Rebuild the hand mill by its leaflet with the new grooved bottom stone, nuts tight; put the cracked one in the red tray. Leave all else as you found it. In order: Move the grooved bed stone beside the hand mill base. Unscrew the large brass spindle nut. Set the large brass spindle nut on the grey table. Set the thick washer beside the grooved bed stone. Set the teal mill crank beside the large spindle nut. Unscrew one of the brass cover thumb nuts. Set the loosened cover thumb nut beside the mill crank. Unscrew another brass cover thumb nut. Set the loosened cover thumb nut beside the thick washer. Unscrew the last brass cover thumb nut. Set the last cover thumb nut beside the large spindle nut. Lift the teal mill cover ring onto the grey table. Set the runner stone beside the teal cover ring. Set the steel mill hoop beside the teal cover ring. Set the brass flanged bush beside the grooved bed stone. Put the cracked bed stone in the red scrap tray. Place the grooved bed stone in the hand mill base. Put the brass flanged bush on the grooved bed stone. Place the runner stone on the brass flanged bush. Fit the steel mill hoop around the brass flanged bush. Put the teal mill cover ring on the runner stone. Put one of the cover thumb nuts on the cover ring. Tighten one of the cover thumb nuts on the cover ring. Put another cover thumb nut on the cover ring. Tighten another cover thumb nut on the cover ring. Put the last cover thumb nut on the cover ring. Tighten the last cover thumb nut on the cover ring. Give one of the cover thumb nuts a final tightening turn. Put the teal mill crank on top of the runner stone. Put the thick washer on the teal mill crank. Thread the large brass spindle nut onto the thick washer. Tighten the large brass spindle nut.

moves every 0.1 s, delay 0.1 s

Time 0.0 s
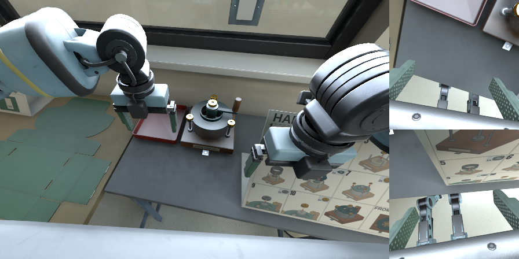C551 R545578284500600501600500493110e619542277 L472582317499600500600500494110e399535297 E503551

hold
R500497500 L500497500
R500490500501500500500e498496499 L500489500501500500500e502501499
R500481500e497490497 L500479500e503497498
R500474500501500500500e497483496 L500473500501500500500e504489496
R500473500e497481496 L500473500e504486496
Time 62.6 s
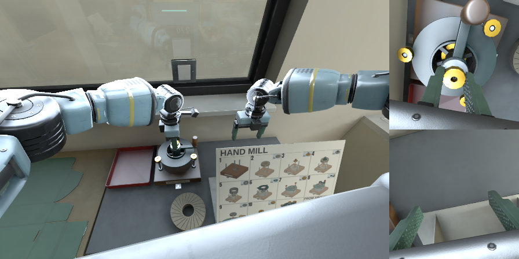C545 R556619360500600500600500508097e608537310 L481621350500600500529500404029e431543297 E488545

L500500500500442500500
L500500500501442500500e502494499
L500500500501442500500
L500500500500442500500e503492500
L500500500500443500500
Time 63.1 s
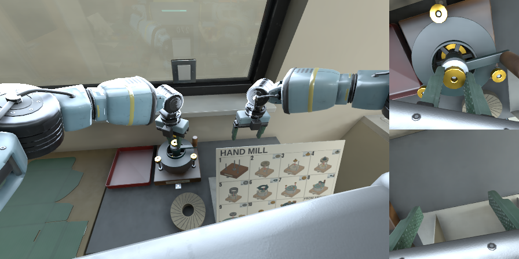C545 R556619360500600500600500508097e607537310 L481621351500600500598500481029e432540297 E488545

L500500500500443500500
L500500500500442500500e504493499
L500500500500442500500
L500500500500442500500e505492499
L500500500501442500500
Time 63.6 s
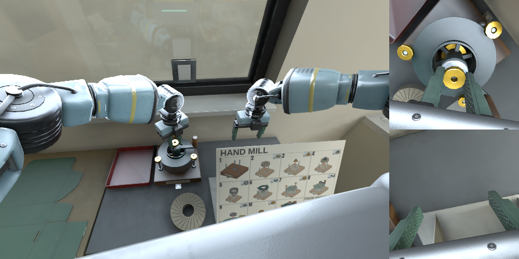C545 R556619360500600500600500508097e608537310 L481621350500600500565500576029e434537297 E488545

L500500500500442500500
L500500500500442500500e506492499
L500500500501448500500
L500500500500468500500
hold
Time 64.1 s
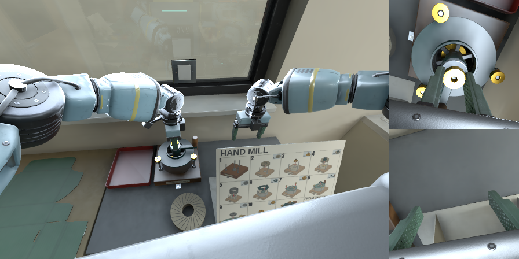C545 R556619360500600500600500508097e608537310 L481621350500600500471500596029e436533297 E488545

L500500500500499500500
hold
hold
L500497500
L500495500
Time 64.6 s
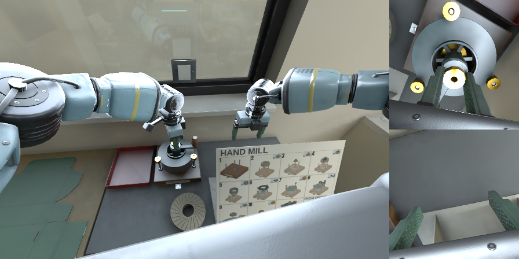C545 R556619359500600500600500508097e608537310 L481621350500600500468500595029e436533297 E488545

hold
hold
hold
L499492499500501500500
L497486496500503500500
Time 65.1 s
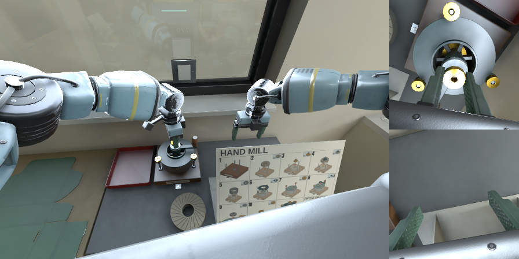C545 R556619359500600500600500508097e608537310 L481619350500600500468500595029e436532297 E488545

L488490484500513500500
L477501469500523500500e468481492
L470511460500530500500e461484490
L468518456499534500500
L468524455499534500500e455508489
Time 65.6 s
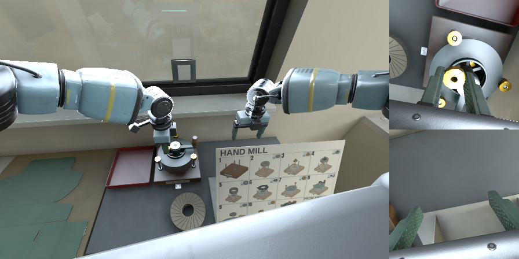C545 R556619360500600500600500508097e608537310 L471619337500600501504499600029e419525293 E488545

L468524457499534500500e451519487
L469526457499533501500e454524485
L469528457499533501500e457527483
L470528458500533500500e458529480
L470531459500532500500e461532478
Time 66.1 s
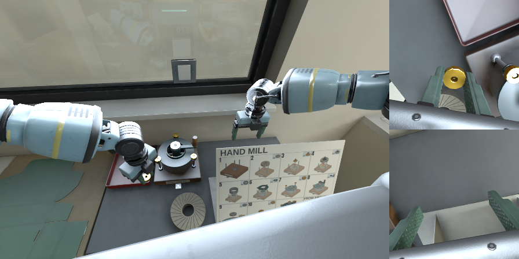C545 R556619360500600500600500508097e608537310 L454633313500600500563500578029e394537284 E488545

L471532460500530501500e464534475
L473533463499528501500e469534473
L479534470499522500500e477534476
L486531480500515500500e487528484
L493525490500508500500
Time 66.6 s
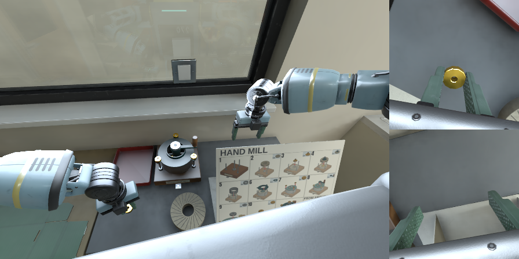C545 R556619360500600500600500508097e608537310 L441651294500600500592500538029e380555272 E488545

L498517498
L500512501
L500509500
L500505500
hold
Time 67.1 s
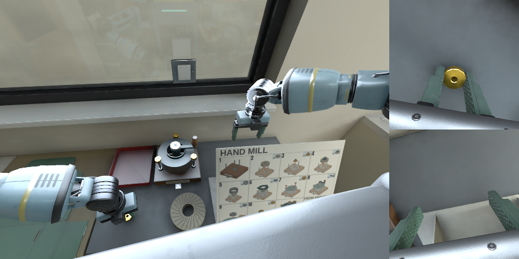C545 R556619360500600500600500508097e607537310 L439657293500600500594500534029e380558272 E488545

hold
hold
L500500500
hold
hold
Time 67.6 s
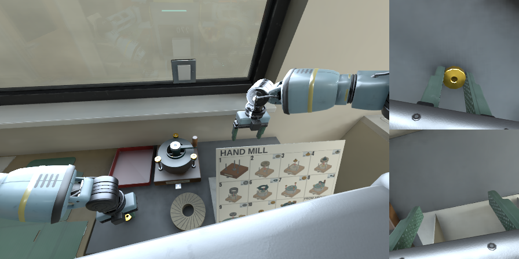C545 R556619359500600500600500508097e608537310 L439657293500600500594500534029e380558271 E488545

L500500501
L500500501500500500515
hold
hold
hold
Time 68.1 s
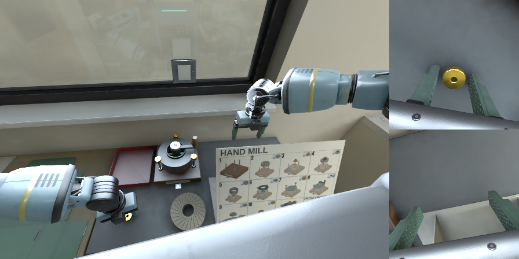C545 R556619360500600500600500508097e608537310 L439657293500600500594500534044e380558272 E488545

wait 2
L500492500
L502483502500501500500
L509475512500504500500
L518471523500508500503
L525469534500511500500
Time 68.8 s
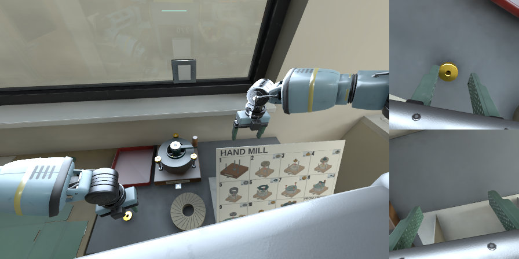C545 R556619360500600500600500508097e608537310 L443648298500600500596500528044e382553274 E488545

L528469540500513500505e528481525
L530470542500514500500e531482526
L531472541500514500500e532486523
L531474541500514500500
L531472544500514500503
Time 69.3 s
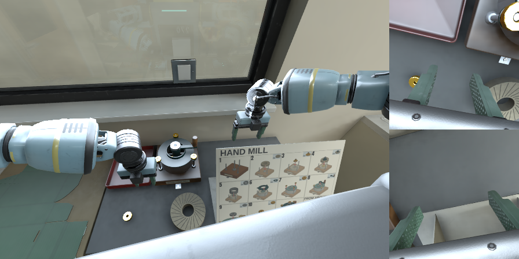C545 R556619360500600500600500508097e608537310 L459632320500600501600500503049e398545287 E488545

L532475543499514500500
L533476544500514500500
L532478544501514500500
L530480542501514500503
L525487534500511500500e540501510
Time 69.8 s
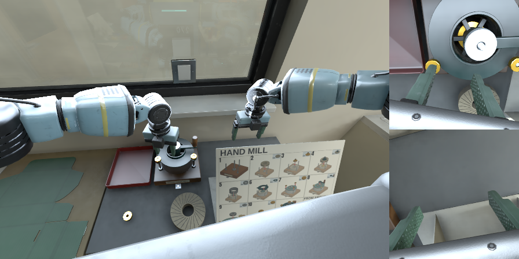C545 R556619360500600500600500508097e607537310 L476620344500600500597500477055e420544295 E488545

L518495524500508500500e531502506
L509499513501504500500
hold
hold
hold
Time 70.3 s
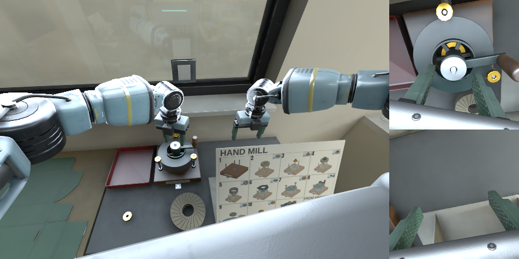C545 R556619360500600500600500508097e608537310 L481618350500600500595500470055e429545297 E488545

hold
hold
L499507501500501500500
L499514501
L500515501
L501511500
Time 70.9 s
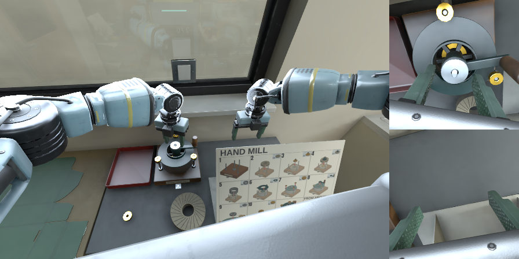C545 R556619360500600500600500508097e608537310 L481622351500600500595500469055e430548297 E488545

L500505500
L500502500
hold
hold
L500500500500500500474
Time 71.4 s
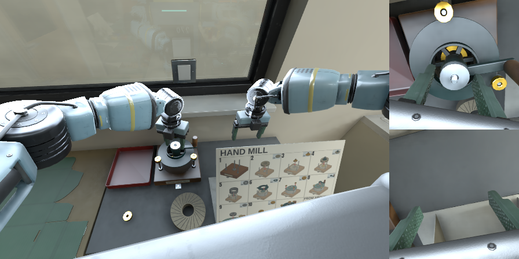C545 R556619360500600500600500508097e608537310 L481624351500600500595500469055e430549297 E488545

hold
hold
hold
hold
hold
L500491500
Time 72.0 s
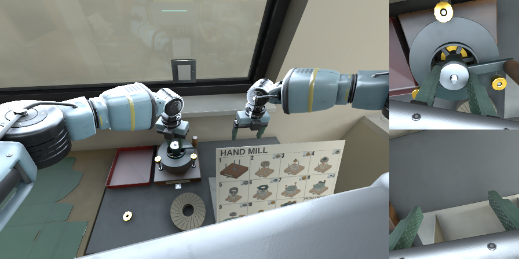C545 R556619360500600500600500508097e608537310 L481624351500600500595500469038e430548297 E488545

L500482499
L498478496500499500500
L496481489500497500500
L492496476500493500500e478487495
L488513463499490500500e471493493
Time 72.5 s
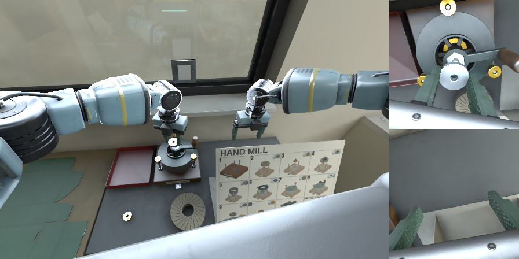C545 R556619360500600500600500508097e607537310 L479616346500600501597500474038e423542296 E488545

L485526456499488500500
L485533455499488500500
L486536457500488500500
L487540458500488500500
L488542460499489500500e484517493
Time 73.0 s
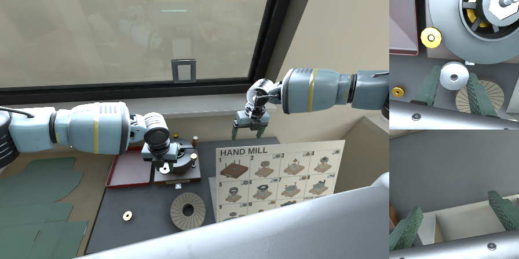C545 R556619360500600500600500508097e607537310 L471634322500600500600500497038e409547292 E488545

L488544463499490500500e488520494
L491541473500493500500e493521495
L495537482500496500500e498522497
L498526493500498500500e501516498
L499518498e502512499
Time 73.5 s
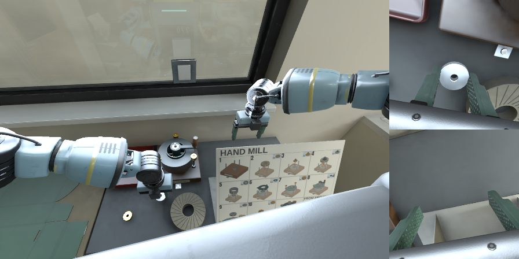C545 R556619360500600500600500508097e608537310 L467654309500600499600500508038e406558290 E488545

L500511501e502507500
L500510499e502506500
L500505500e501503500
L500504500500500500500e501502500
hold
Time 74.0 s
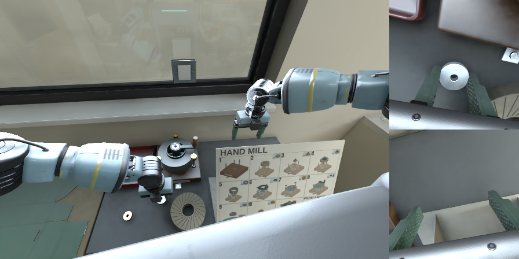C545 R556619360500600500600500508097e608537310 L467658309501600500600499508038e407560290 E488545

hold
L500500500500500500500
hold
L500500501
hold
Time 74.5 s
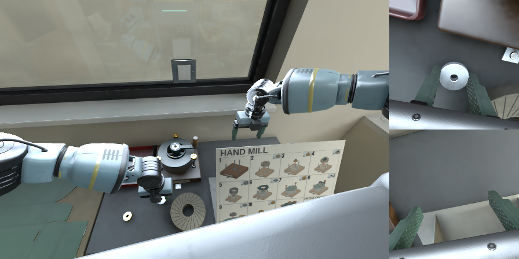C545 R556619360500600500600500508097e608537310 L467658309501600500600499508038e406560289 E488545

L500500500
hold
hold
hold
L500500500500500500517
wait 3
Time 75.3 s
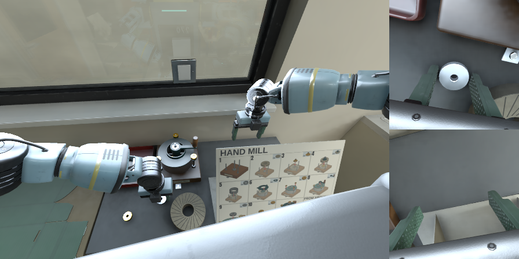C545 R556619360500600500600500508097e608537310 L467658309501600500600499508055e406560289 E488545

hold
hold
L500490501499501500500
L502479503499504501496
L507466513500514501500
L513458523500525500493
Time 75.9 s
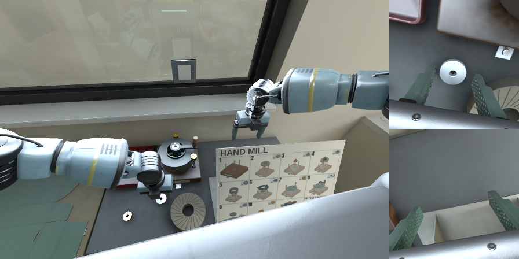C545 R556619360500600500600500508097e608537310 L469649311500600499600500499051e407555290 E488545

L517455531500532500500e515472509
L519457534500537500495e520475509
L520459537500540500500
L520460539500542500495
L521465540500543500500
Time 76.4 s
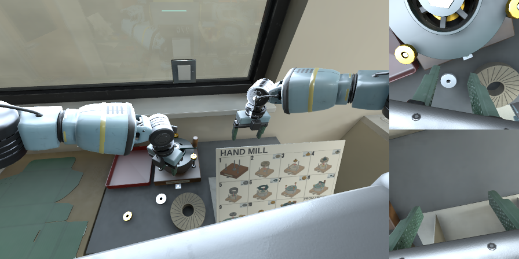C545 R556619360500600500600500508097e608537310 L479626330500600500577500436037e417544295 E488545

L522469540500544500495
L522478540500544500500e538499508
L521488538501542500500e541504506
L515503527501530500500
L508514516501517500500
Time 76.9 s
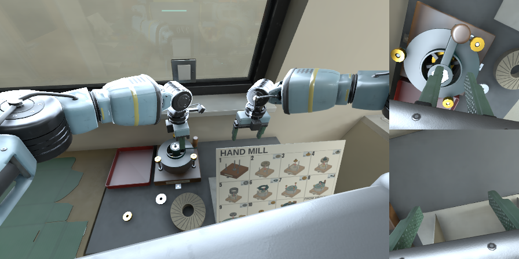C545 R556619360500600500600500508097e607537310 L489617350500600499515499401032e435545298 E488545

L502515506501507500500
hold
hold
hold
L500509500500500503500
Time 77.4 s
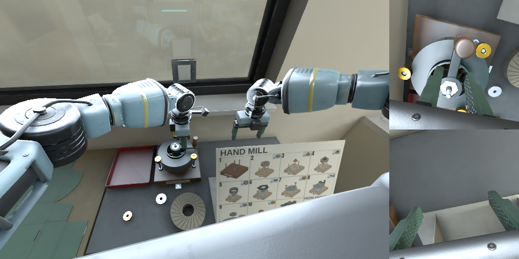C545 R556619360500600500600500508097e608537310 L490621351500600500508500400032e438548298 E488545

L500516501500501505500
L500517500
L500511500500500501500
L500507500
L500503500
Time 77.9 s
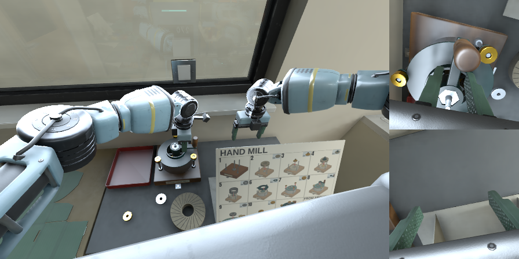C545 R556619360500600500600500508097e608537310 L490627351496600500508500400032e442552298 E488545

hold
hold
L500500500500500500476
hold
hold
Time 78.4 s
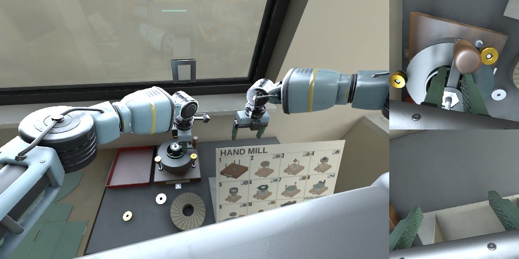C545 R556619360500600500600500508097e608537310 L490627351496600500508500400015e442552298 E488545

hold
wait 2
L500496500500500497500
L500491500500500494500
L500482500501500494500
L499476500e490483501
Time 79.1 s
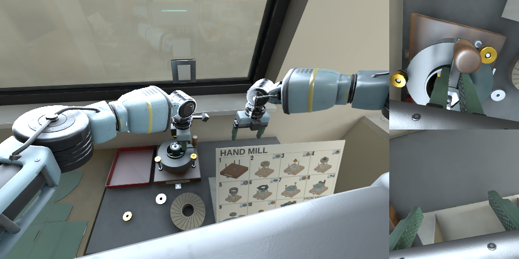C545 R556619360500600500600500508097e608537310 L490625351501600500508500400015e437550298 E488545

L497474497500502500500
L493478493499505501500
L480489482499513500500
L466501471500522500500
L458511465500527500500e446496488
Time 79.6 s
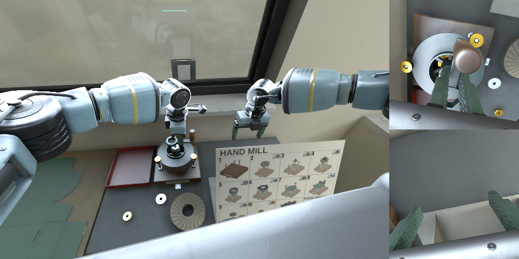C545 R556619360500600500600500508097e607537310 L484615346502600500494500400015e423543296 E488545

L456516462499528501500e449498485
L456519461499529501500e451501482
L457520462499529501500
L457521463500528501500
L457523463500528501500
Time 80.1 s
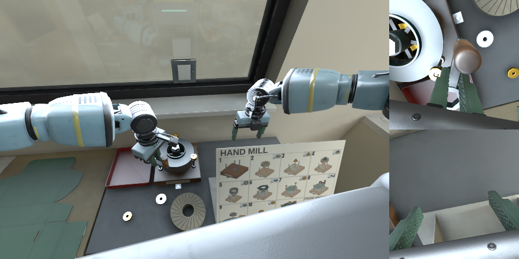C545 R556619359500600500600500508097e608537310 L461624326501600500444500417015e397544286 E488545

L458524463500528500500e462505473
L458524463499527501500e464504471
L458525464500527501500e467506470
L459527464500527501500e469507468
L459529464500527500500e471508467
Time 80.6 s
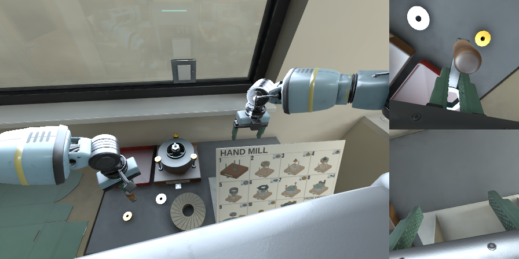C545 R556619360500600500600500508097e608537310 L438638306500600500410500456015e378548270 E488545

L462529467500525500500e474513465
L470531473499520500500e480520470
L479527482500513501500
L489523490500507501500
L497517498
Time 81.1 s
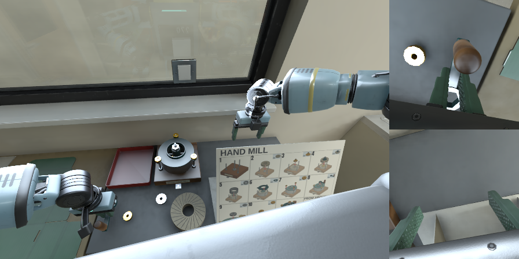C545 R556619360500600500600500508097e608537310 L422653292499600500400499491015e369555258 E488545

L500513501
L500510500
hold
hold
hold
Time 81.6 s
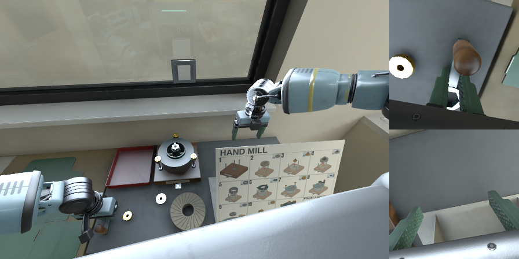C545 R556619360500600500600500508097e607537310 L422657292499600501400499492015e370557259 E488545

hold
L500500500
hold
hold
hold
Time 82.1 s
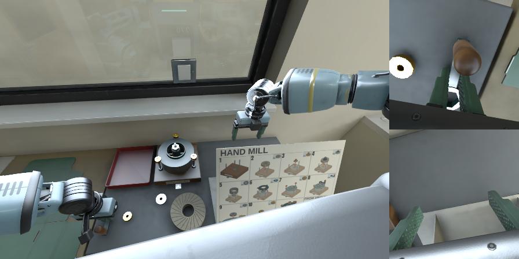C545 R556619359500600500600500508097e608537310 L422657292499600500400499492015e370557258 E488545

hold
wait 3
L500500500500500500516
hold
hold
hold
